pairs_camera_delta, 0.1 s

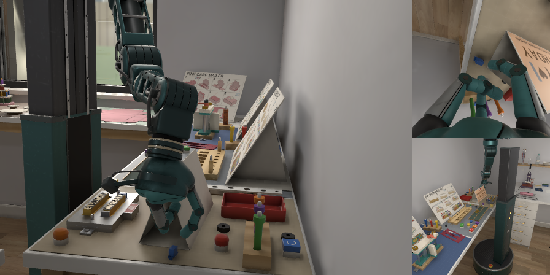R -63 173 737, 6 88 46, 34 -45 82, 34, tips 0 30 107, 21 12 153, -20 12 153. Base. Camera 372, 4 -98 -20

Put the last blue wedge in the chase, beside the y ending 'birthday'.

position x=+0 y=+12 z=+2 rotation rx=-0.5 ry=+0.1 rz=-0.1 grip=-1 thumb thumb_x=+0 thumb_y=+0 thumb_z=-1 index index_x=+0 index_y=+0 index_z=+0 middle middle_x=+0 middle_y=+0 middle_z=+0 | base forward=+0 left=+0 turn_left=+0.0
